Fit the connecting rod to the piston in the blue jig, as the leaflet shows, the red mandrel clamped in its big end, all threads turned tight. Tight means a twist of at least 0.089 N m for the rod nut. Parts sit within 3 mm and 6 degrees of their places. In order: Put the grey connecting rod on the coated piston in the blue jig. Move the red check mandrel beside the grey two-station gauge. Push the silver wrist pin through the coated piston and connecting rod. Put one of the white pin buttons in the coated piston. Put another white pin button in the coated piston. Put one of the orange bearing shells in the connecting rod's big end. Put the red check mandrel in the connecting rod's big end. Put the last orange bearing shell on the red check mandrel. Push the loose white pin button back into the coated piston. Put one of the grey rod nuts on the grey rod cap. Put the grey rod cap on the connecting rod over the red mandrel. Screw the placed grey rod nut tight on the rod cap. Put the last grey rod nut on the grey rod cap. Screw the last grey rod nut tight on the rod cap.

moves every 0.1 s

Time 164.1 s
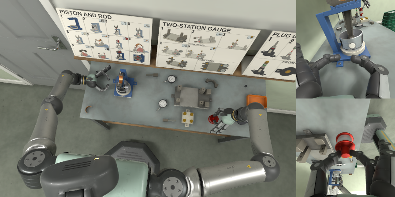C574 R605801298459591505488500401015t500483644i523584643m500515645r477584642e609696234 L442814362598517495490529405022t500521629i523397629m500481631r477401632e387743304

R501490499i500497501r500496502
Rr500496502
Ri500498501r500496502
Ri500497501
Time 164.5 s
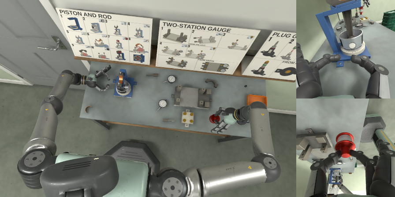C574 R605799298458591505488500401015t500483644i523580644m500515645r477580645e609696233 L442814362598518495490529405022t500521629i523397629m500481631r477401632e387743304

hold
hold
R499489499500503502500
R498479499500507504500
R493468501499513507500
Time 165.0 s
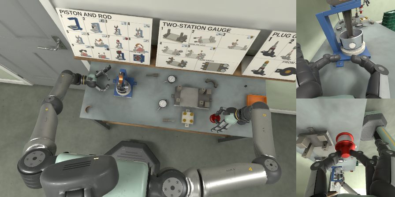C574 R605796298457590506484499401015t500483644i523578645m500515645r477579645e609695231 L442814362598517495490529405022t500521629i523397629m500481631r477401632e387743304

R485462504497518511500
R467470511496520514500
R450483518495520515500
R442492521494519516500
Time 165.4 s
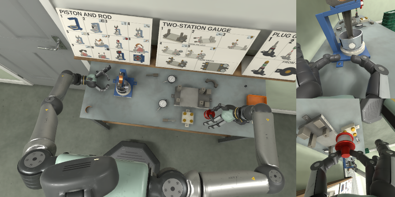C574 R595784302445582516459490409015t500483644i523578645m500515645r477579645e610695224 L442814362598517495490529405022t500521629i523397629m500481631r477401632e387743304

R441494522494519517500
R441495522494519517500
R441495522493518517500
R441494522493517518500e500503510
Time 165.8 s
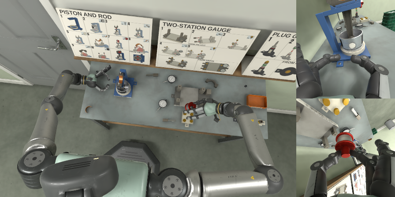C574 R569781312433570526440470426015t500483644i523578645m500515645r477578645e610696224 L442814362598517495490529405022t500521629i523397629m500481631r477401632e387743304

R440495522492517519500e499504516
R441495522492516519500e498507520
R439496522491515519500e496510524
R440495522491514520500e494515530
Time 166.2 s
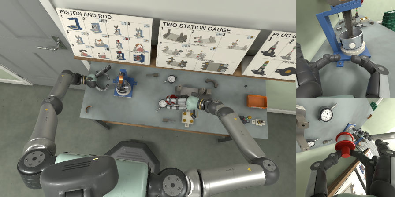C574 R544779323424554535436444447015t500483644i523578645m500515645r477578645e609699232 L442814362598518495490529405022t500521629i523397629m500481631r477401632e387742304

R440495522491513521500e492517533
R440496522490512521500
R440496522490511521500
R441495522490510521500
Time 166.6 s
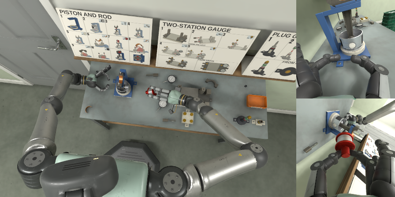C574 R518777334417536543449420469015t500483644i523578645m500515645r477578645e605708246 L442814362598517495491528405022t500521629i523397629m500481631r477401632e387743304

R441496521489509521500
R440496522489508522500
R441496522490507522500e468538535
R445496520490505521500e466536532
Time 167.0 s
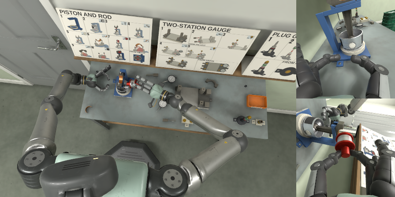C574 R490775345415514550479403491015t500483644i523578645m500515645r477578645e594722261 L442814362598518495490529405022t500521629i523397629m500481631r477401632e387743304

R451497518491504519500e465535526
R464498513494504514500
R476498507496502509500
R486498501498500505500t500523489r500499500
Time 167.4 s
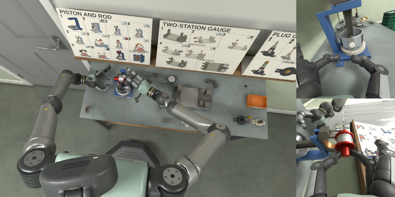C574 R475774353416501553500400502014t500483643i523578645m500515645r477578645e583733268 L442814362598517495490528405022t500521629i523397629m500481631r477401632e387743304

hold
hold
hold
hold
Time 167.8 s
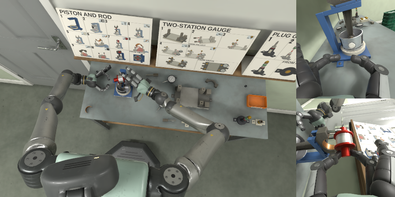C574 R474774353416501554501400503014t500483643i523578645m500515645r477577645e583734268 L442814362598517495490529405022t500521629i523397629m500481631r477401632e387743304

hold
R492499494500505501500
R491500493500511502500
R489502491501517502500
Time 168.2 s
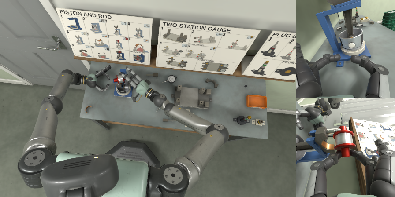C574 R474774353420500560502400503014t500484643i523578645m500515645r477577645e582736267 L442814362598518495490528405022t500521629i523397629m500481631r477401632e386743304

R488504490501521502500
R489506490500517502500e483525494
R490509491499511501500e484518498
R491512492499505500500t500520490m500464478
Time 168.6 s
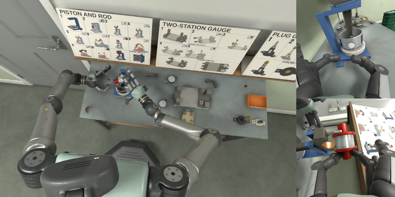C574 R473775352438497579505400501012t500486642i523578645m500516646r477577645e577745263 L442814362598518495490529405022t500521629i523397629m500481631r477401632e387742304

R491513492
R492510492500499500500
hold
hold
